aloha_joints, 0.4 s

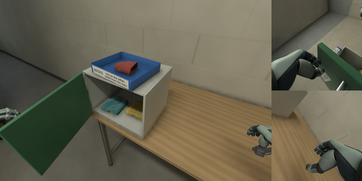R joints 156 49 14 117 25 15 -39, 545 -318 229, 25 -1 -97, 97 0 25, 45, tips 12 10 105, 18 68 105, 3 68 105, -11 69 102. L joints 110 124 72 86 -7 -73 -89, 312 543 303, 73 -53 -42, -34 25 -91, 13, tips 13 -26 104, 17 -52 105, 3 -52 105, -10 -53 102. Torso joints 723. Base. Head 17 36. Camera 136 28 673, 78 24 -58, 30 -95 0
[1.918, 2.171, 1.260, 1.504, -0.122, -1.275, -1.547, 0.16, 0.013, -0.026, 0.104, 0.017, -0.052, 0.105, 0.003, -0.052, 0.105, -0.010, -0.053, 0.102, 2.715, 0.847, 0.238, 2.037, 0.439, 0.266, -0.672, 0.56, 0.012, 0.010, 0.105, 0.018, 0.068, 0.105, 0.003, 0.068, 0.105, -0.011, 0.069, 0.102, 0.723, 0.000, 0.000, 0.000, 0.302, 0.621]

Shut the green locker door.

[1.852, 2.269, 1.257, 1.792, -0.150, -1.117, -1.578, 0.17, 0.013, -0.026, 0.105, 0.017, -0.052, 0.105, 0.003, -0.053, 0.105, -0.010, -0.053, 0.102, 2.715, 0.847, 0.238, 2.036, 0.439, 0.265, -0.672, 0.56, 0.012, 0.010, 0.105, 0.018, 0.068, 0.105, 0.003, 0.068, 0.105, -0.011, 0.068, 0.102, 0.723, 0.000, 0.000, 0.000, 0.301, 0.622]
